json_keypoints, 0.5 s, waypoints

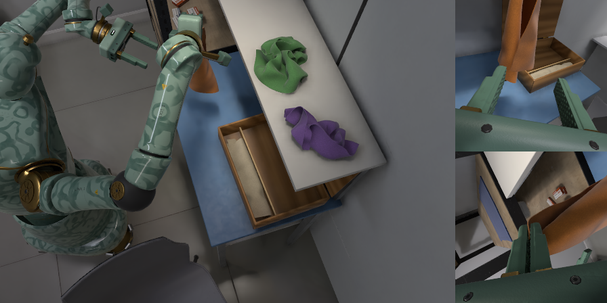R 651 -99 424, 47 70 -53, -30 -44 -85, 2. L 530 -6 282, 65 -71 -26, -74 -68 0, 60. Base. Camera 434 -704 1144, 18 35 -92, 90 -44 0
{"right": {"points": [594.8, -184.0, 487.3, 654.6, -94.7, 432.9, 648.0, -104.3, 414.3]}, "left": {"points": [451.3, 79.4, 314.0, 500.4, -32.8, 282.6, 558.9, 21.1, 282.3]}, "base": [0.0, 0.0, 0.000]}

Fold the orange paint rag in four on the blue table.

{"right": {"points": [595.6, -183.3, 487.3, 654.7, -93.9, 432.4, 648.2, -103.3, 414.3]}, "left": {"points": [451.4, 78.4, 314.8, 500.6, -33.7, 283.3, 559.1, 20.2, 283.1]}, "base": [0.0, 0.1, 0.000]}
